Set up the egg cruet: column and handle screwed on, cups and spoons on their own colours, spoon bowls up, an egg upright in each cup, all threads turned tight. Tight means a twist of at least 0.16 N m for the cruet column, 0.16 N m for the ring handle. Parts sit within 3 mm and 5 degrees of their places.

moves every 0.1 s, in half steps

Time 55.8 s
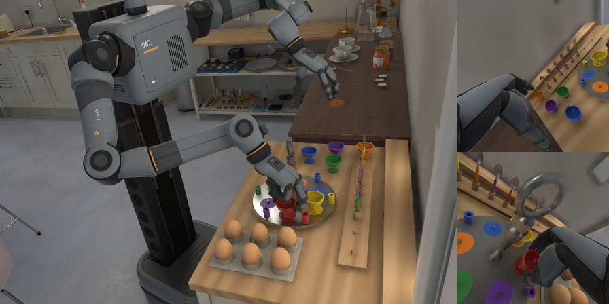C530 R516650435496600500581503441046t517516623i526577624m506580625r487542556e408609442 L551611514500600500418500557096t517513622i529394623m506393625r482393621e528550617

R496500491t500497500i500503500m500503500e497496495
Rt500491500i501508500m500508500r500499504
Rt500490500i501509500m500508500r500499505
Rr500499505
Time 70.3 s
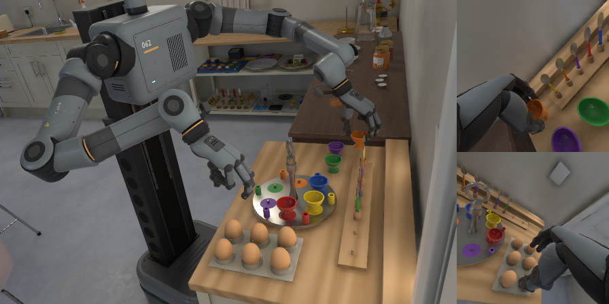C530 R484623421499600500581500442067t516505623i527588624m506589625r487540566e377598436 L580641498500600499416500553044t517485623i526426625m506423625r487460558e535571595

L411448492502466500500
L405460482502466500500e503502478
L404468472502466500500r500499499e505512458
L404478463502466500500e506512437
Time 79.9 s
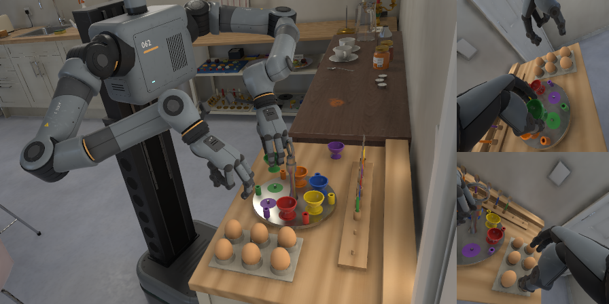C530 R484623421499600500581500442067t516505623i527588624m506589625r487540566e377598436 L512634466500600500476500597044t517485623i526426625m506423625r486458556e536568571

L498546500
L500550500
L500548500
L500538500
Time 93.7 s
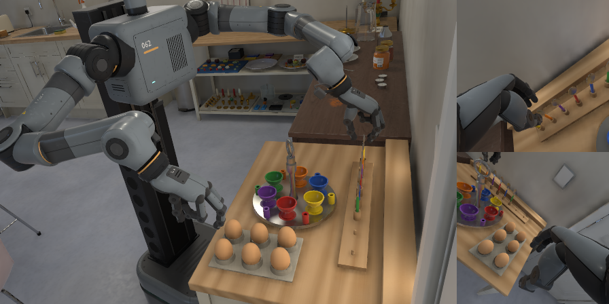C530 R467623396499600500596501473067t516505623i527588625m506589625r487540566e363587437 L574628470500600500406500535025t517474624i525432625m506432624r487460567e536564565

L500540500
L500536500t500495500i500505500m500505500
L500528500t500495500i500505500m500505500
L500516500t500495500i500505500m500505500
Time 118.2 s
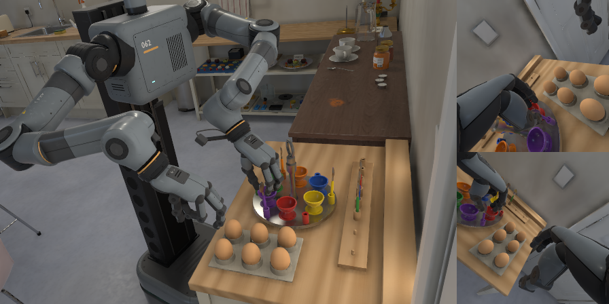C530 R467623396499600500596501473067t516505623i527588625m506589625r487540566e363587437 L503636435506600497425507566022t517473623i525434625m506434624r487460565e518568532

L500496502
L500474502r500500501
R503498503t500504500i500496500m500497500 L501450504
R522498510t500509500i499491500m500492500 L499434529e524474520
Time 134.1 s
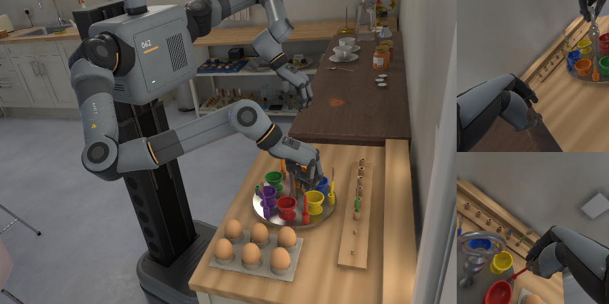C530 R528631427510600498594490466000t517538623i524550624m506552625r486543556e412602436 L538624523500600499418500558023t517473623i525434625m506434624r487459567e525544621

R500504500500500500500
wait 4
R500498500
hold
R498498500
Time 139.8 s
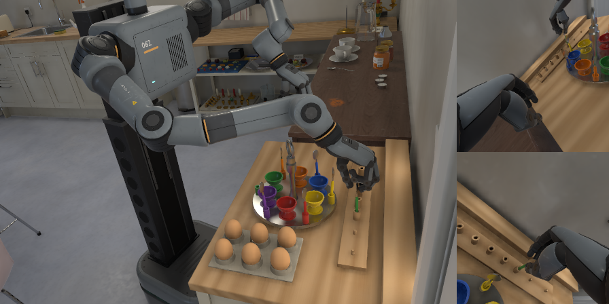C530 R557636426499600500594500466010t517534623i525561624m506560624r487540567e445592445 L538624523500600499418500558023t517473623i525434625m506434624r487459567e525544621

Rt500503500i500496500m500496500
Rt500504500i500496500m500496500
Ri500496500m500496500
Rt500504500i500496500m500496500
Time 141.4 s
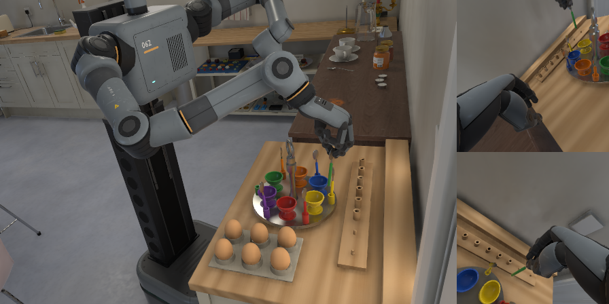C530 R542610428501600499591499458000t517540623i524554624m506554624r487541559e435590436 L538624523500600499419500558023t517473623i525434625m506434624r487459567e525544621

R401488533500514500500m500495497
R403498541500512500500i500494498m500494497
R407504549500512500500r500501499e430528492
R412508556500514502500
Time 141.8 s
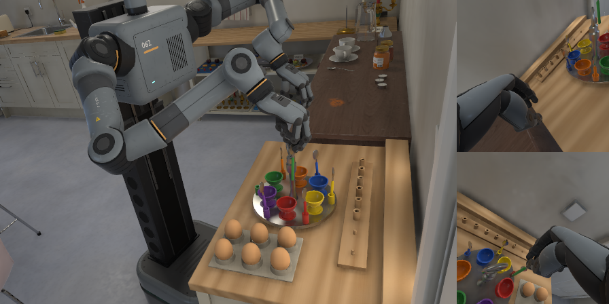C530 R521609437503600498586497449000t517540623i524553624m506553624r487542557e419597433 L538624523499600499419500558023t517473623i525434625m506434624r487459567e525544621

R416514563500514502500
R420520571502514500500
R429524575502512500500
R440528575500512500500
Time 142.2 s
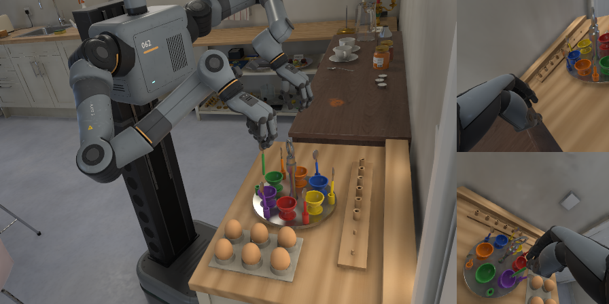C530 R505613452503600498580496441000t517540623i524553624m506553624r486542557e408603436 L538624523500600499418500558023t517473623i525434625m506434624r487459567e525544622

R457534563500510500500
R473538549500508500500
R487526526t500508498i500496499m500496498r500501500
Rt500506498i500497499m500497498
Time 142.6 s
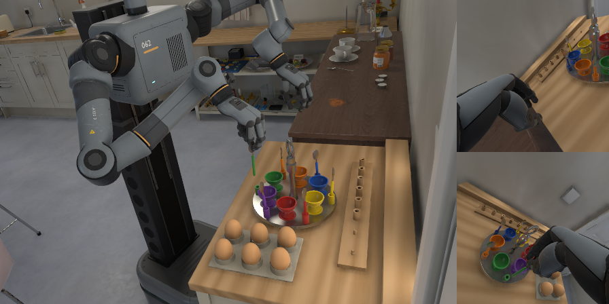C530 R500619460503600497577495437000t517540623i524553624m506553624r486543557e405608440 L538624523500600499418500558023t517473623i525434625m506434624r487459567e525544621

R500500502501500502500
R500500500
hold
R500502500500500498500
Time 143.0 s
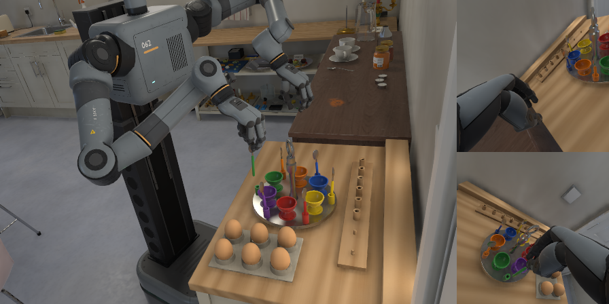C530 R500619460502600497577497437000t517540623i524554624m506554624r486543557e405608440 L538624523500600499418500558023t517473623i525434625m506434624r487459567e525544621

R500514502496500493500
R499526506492500490500e475500500
R499534504e475500500
R500538500499500498500e481504503
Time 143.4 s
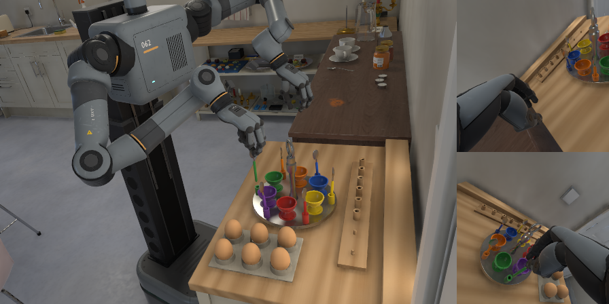C530 R500625461507600494577490437000t517540623i524554624m506554624r486543557e401608440 L538624523500600499419500558023t517473623i525434625m506434624r487459567e525544621

R500536500e484506504
R500528500
R500520500
R500518500
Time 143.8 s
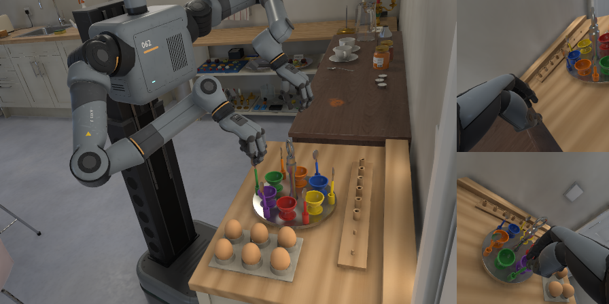C530 R500631461507600494577490437000t517540623i524554624m506554624r486543557e399609441 L538624523500600499418500558023t517473623i525434625m506434624r487459567e525544621

hold
hold
hold
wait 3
R498498500
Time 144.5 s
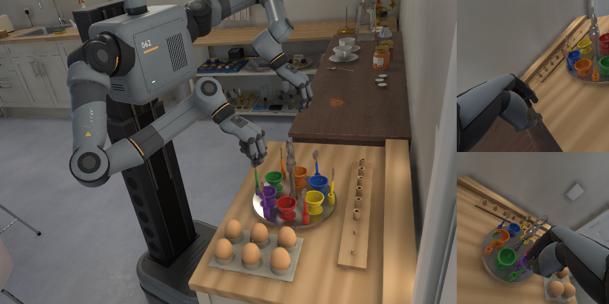C530 R500631461508600494577490437000t517540623i524554624m506554624r486543557e398609441 L538624523500600499418500558023t517473623i525434625m506434624r487459567e525544621

hold
hold
hold
R500510500
R500518500
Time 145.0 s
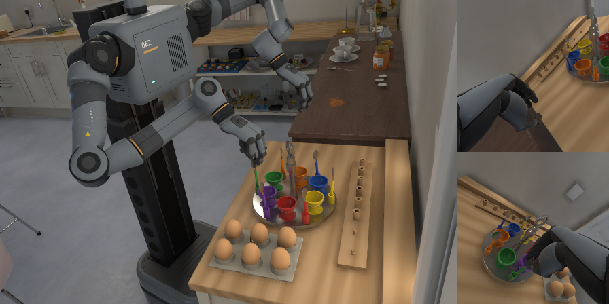C530 R500632461507600494577490437000t517540623i524554624m506554624r486543557e398610441 L538624523500600499418500558023t517473623i525434625m506434624r487459567e525544621

R500518500
R500514500t500504499i500497499m500497499
R500510500t500501500i500499500m500499500
R500508500t500499500i500501500m500501500
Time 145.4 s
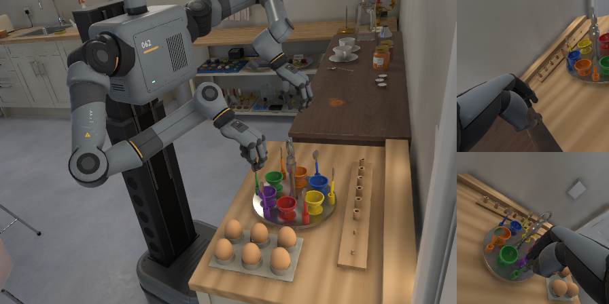C530 R500635461508600494577490437000t517540623i524554624m506554624r486543557e397610442 L538624523500600499418500558023t517473623i525434625m506434624r487459567e525544621

Rt500499500i500502500
Rt500498500i500502500m500502500
Rt500498500i500503500m500503500
Rt500494500i501507500m500507500r500499501
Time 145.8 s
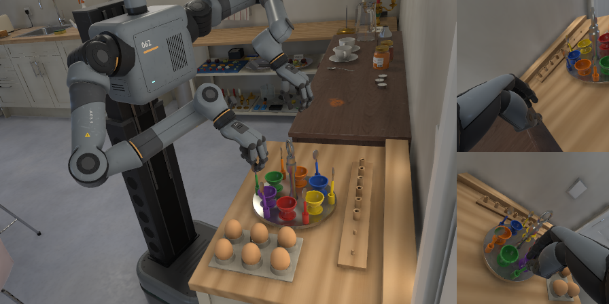C530 R500636461508600494577490437002t517538623i524556624m506556624r486543557e397610442 L538624523500600499418500558023t517473623i525434625m506434624r487459567e525544621

Rt500490500i501510500m500510500r500499505
hold
Rr500499505
R500496500r500499505
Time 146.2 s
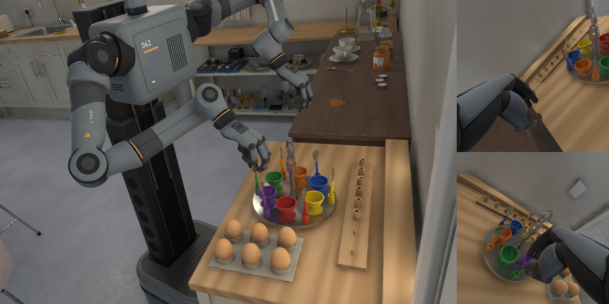C530 R500636461508600494577490437020t517529623i525565624m506565624r487542561e397610442 L538624523500600499418500558023t517473623i525434625m506434624r487459567e525544621

R500474500
R501450496t500497500i500503500m500503500r500499504
R503434474504506499500t500491500i501509500m500508500
R507432446507514498500t500486500i501514500m500513500e513482481
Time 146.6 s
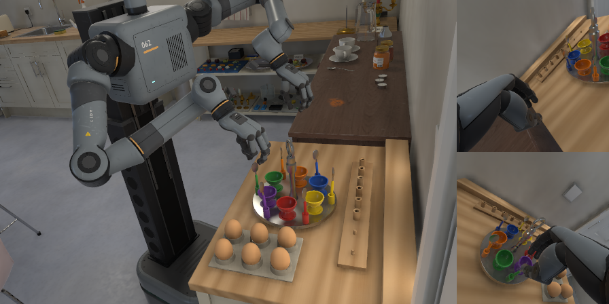C530 R500627459508600495576491435027t517525623i526569624m506569624r487540566e399609441 L538624523500600499418500558023t517473623i525434625m506434624r487459567e525544621

R512452419509516496500t500484500i501516500m500516500
R517478399511518497500
R523500392512518495500m500506500
R529512394510518494500
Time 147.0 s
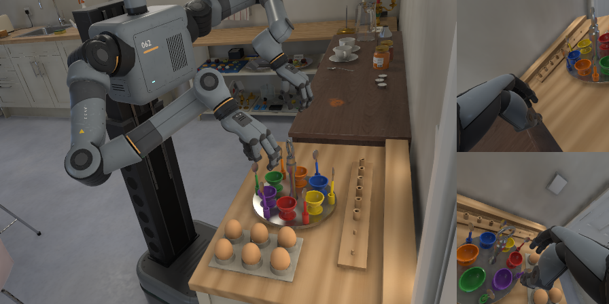C530 R504621439510599502567495426058t517510623i527584625m506584624r487540567e399606438 L538624523500600499418500558023t517473623i525434625m506434624r487459567e525544621

R530526398510518494500
R533536403510518494500
R531552411510518494500e513500499
R524564422508516494500
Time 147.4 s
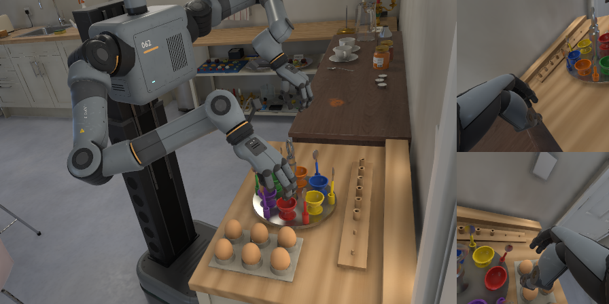C530 R511628418515599509556499417059t517509623i527584624m506584624r487540567e402605437 L538624523500600499418500558023t517473623i525434625m506434624r487459567e525544621

R512566443505512495500
R500560467503508497500
R497538487
R499512498499502498500
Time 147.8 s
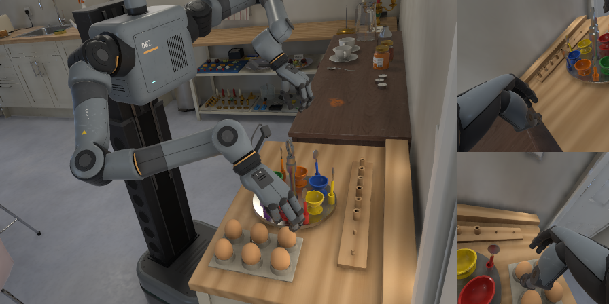C530 R512640410517598511551501414059t517509623i527584624m506584624r487540567e402607439 L538624523500600499418500558023t517473623i525434625m506434624r487459567e525544621

hold
hold
hold
R500502500
hold
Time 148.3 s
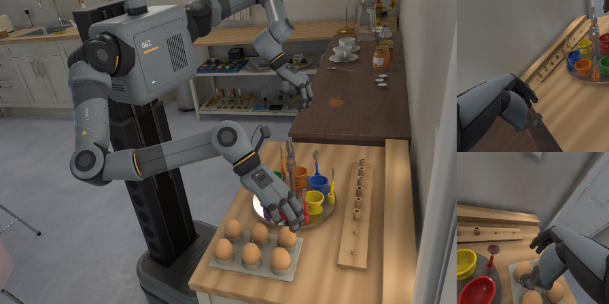C530 R512640410518598510550500414059t517509623i527584624m506584624r487540567e402607439 L538624523500600499418500558023t517473623i525434625m506434624r487459567e525544621

hold
hold
R498514500
R498530500500498502500
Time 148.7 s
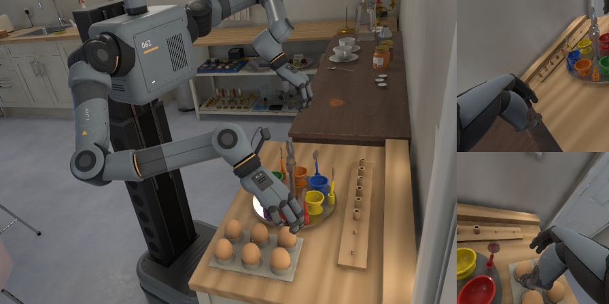C530 R512642410518598510550500414059t517509623i527584624m506584624r487540567e402608439 L538624523500600499418500558023t517473623i525434625m506434624r487459567e525544621

R498544500
R500550500500500500500t500504500i500497500m500497500
R500546500t500510500i499491500m500492500
R500532500t500513500i499488500m500488500
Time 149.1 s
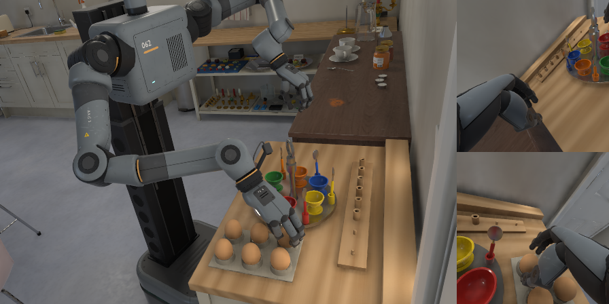C530 R512651410517598510551500414053t517512623i527582625m506581624r487540567e402610442 L538624523500600499418500558023t517473623i525434625m506434624r487459567e525544621

R500516500t500512500i499488500m500488500
Rt500506500i499493500m500493500
R500500502t500501500i500499500m500500499r500500499
Rt501505499i500500499m500499499r500500497
Rt501508498i500499499m500497498
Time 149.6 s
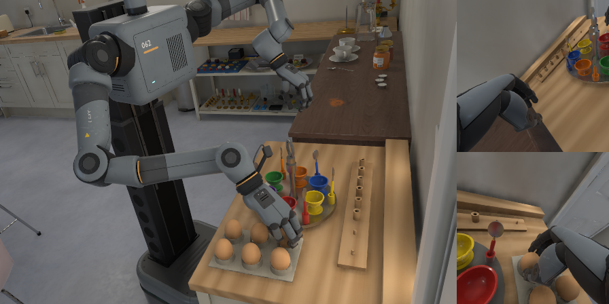C530 R512653410517598510551500414035t517521623i526572624m506574624r487540566e402611442 L538624523500600499418500558023t517473623i525434625m506434624r487459567e525544621

R500500500t501507499i500498499m500496499r500500497
Rt500508499i500495500m500494499r500500497
Rr500500497
Rr500500497
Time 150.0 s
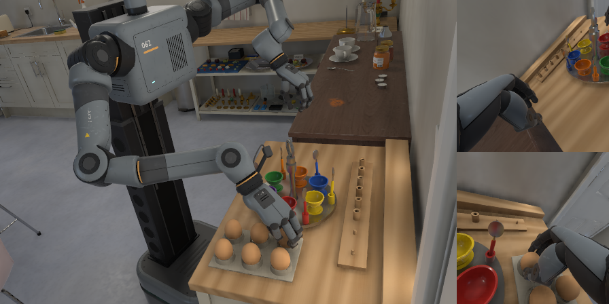C530 R512653410517598510551500414033t517522623i526571624m506573624r487540562e402611442 L538624523500600499418500558023t517473623i525434625m506434624r487459567e525544621

Rt500507499r500500497
R500496500t500506499i500498499m500496499
R498478501r500501498
R495454505r500501498e493486486
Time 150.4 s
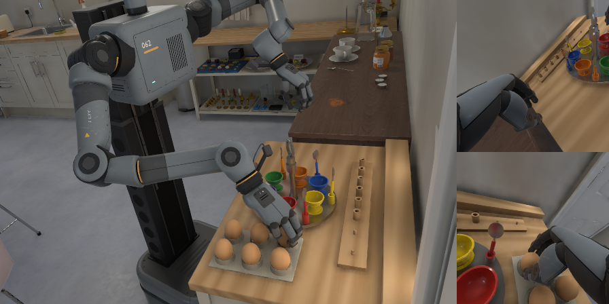C530 R512651410517598510551500414034t517522623i526571624m506573624r487541559e402610442 L538624523500600499418500558023t517473623i525434625m506434624r487459567e525544621

R494432525500506500500e497488489
R494420546500512500500e505496497
R500420564500516500500t500508499i500497500m500495499r500501499e519504505
R507430576500518500500i500496500e535508509
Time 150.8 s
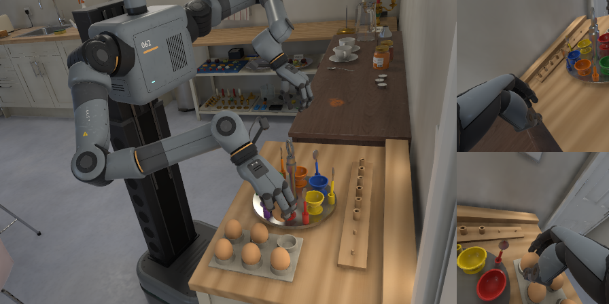C530 R511636418519598509544500410034t517522623i526571624m506573624r487542557e402609441 L538624523500600499419500558023t517473623i525434625m506434624r487459567e525544621

R516456584500516500500t501509499m500494499r500501499e543512517
R521486582500514500500t501510498i500495499m500493498e544516523
R519522556e528514521
R514544526
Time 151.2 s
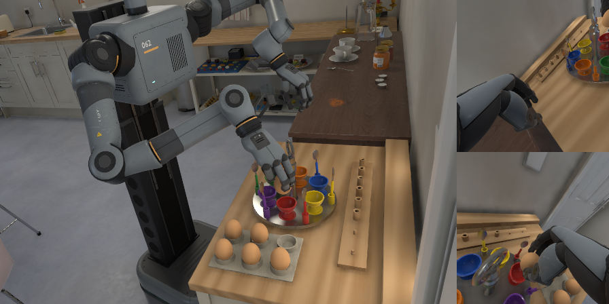C530 R515632434519598507535499406033t517522623i526570624m506572624r486543556e410612445 L538624523500600499418500558023t517473623i525434625m506434624r487459567e525544621

R507534506
R502512500502500500500
R500500500m500494499
Rt501508499i500497500m500495499
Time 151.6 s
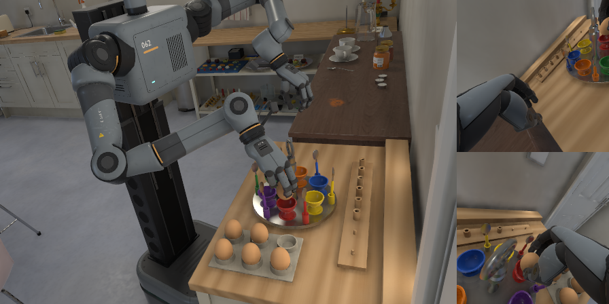C530 R516637435519598507535500406033t517522623i526570624m506572624r486543556e410613446 L538624523500600499418500558023t517473623i525434625m506434624r487459567e525544621

R500502500
R499510498
R499522496
R501528496
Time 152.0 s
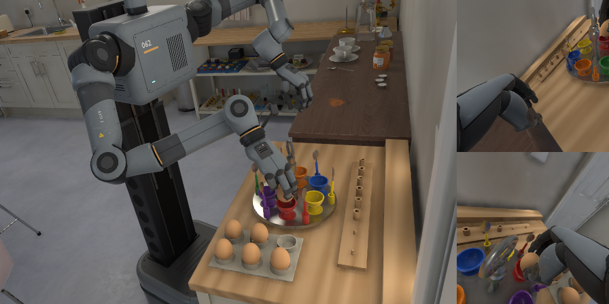C530 R515639434519598507535500406033t517522624i526570625m506572625r486543556e410613446 L538624523500600499419500558023t517473623i525434625m506434624r487459567e525544621

R500530500
R500528500
R500522500t500506499i500498499m500496499
R500512500t500502500i500499500m500499500
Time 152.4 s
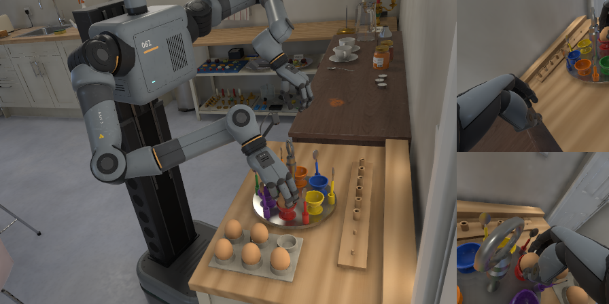C530 R516645434519598507535500406033t517522624i526570625m506572625r486543556e409614448 L538624523500600499418500558023t517473623i525434625m506434624r487459567e525544621

R500506500t500499500i500501500m500501500
Rt500499500i500502500
R498502500t500498500i500502500m500502500
Rt500498500i500503500m500503500
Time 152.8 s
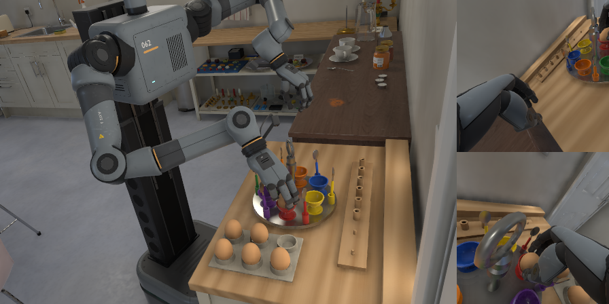C530 R516646434519598507535500406036t517520624i526572625m506574625r486543556e408615448 L538624523500600499418500558023t517473623i525434625m506434624r487459567e525544621

Rt500494500i501507500m500506500r500499502
R500500500t500494500i501507500r500499505
Rr500497506
Rt500498500r500498506
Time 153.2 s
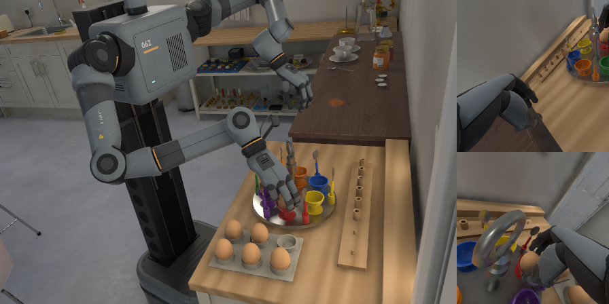C530 R515646434519598507535500406048t517515624i526579625m506579625r487541559e408615448 L538624523500600499418500558023t517473623i525434625m506434624r487459567e525544621

R500496500r500499505
R500478500r500500504
R500454500t500498500i500502500m500502500
R497432497496496507500t500496500i500505500m500505500e520478478
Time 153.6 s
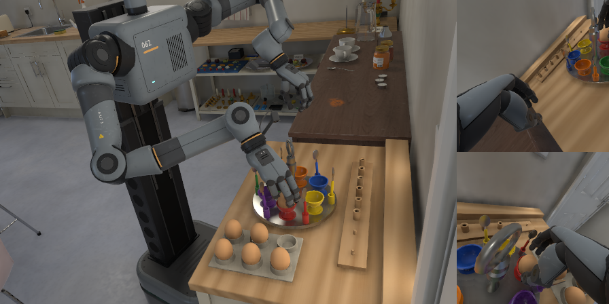C530 R516641434519598507535500406050t517513624i527580625m506580625r487540566e409614447 L538624523500600499418500558023t517473623i525434625m506434624r487459567e525544621

R492418492494492517500e529468468
R476420473490490522500
R459436459490490524500
R446470445490490524500
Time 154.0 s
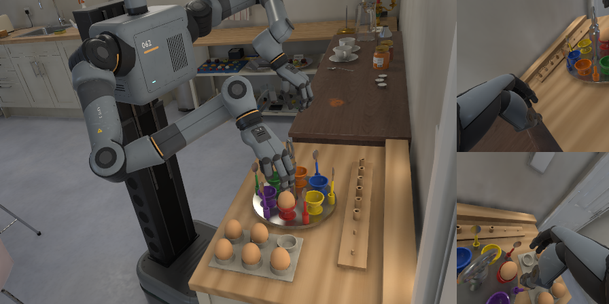C530 R510625429504600502541500409058t516510624i527584625m506584625r487540566e412607440 L538624523500600499418500558023t517473623i525434625m506434624r487459567e525544622

R439506441490490524500
R445542447488490522500
R460566461489490520500
R479570478489492518500e481496495
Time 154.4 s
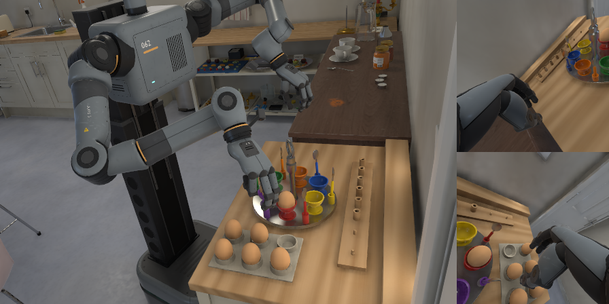C530 R498632418488599493548500412058t516510624i527584625m506585625r487540566e404605437 L538624523500600499419500558023t517473623i525434625m506434624r487459567e525544621

R490558489492494515500
R499532498
R500512500
R500502500500500500500
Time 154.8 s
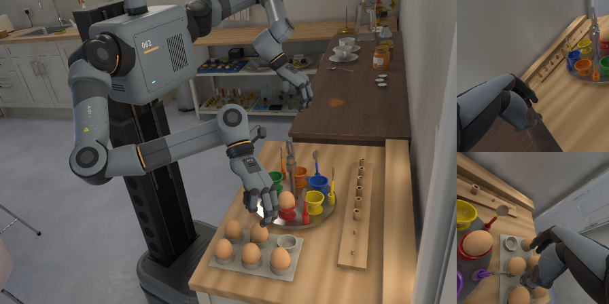C530 R497640416482598490551500414058t516510624i527584625m506585625r487540566e403605437 L538624523500600499418500558023t517473623i525434625m506434624r487459567e525544621

hold
R501500502
R501512504
R501528504500500502500
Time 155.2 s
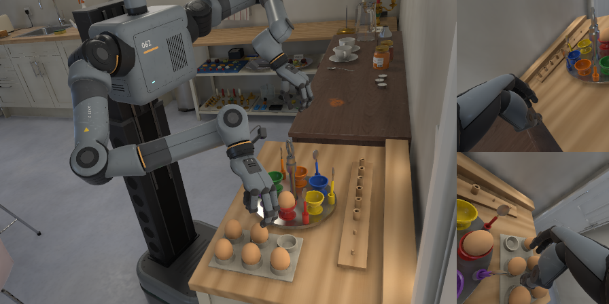C530 R497641416482598489551500414058t516510624i527584625m506585625r487540566e403605437 L538624523500600499418500558023t517473623i525434625m506434624r487459567e525544621

R501544502
R500550500t500503500i500497500m500497500
R498544500t500509500i499492500m500491500
R498532500t500512500i499488500m500488500
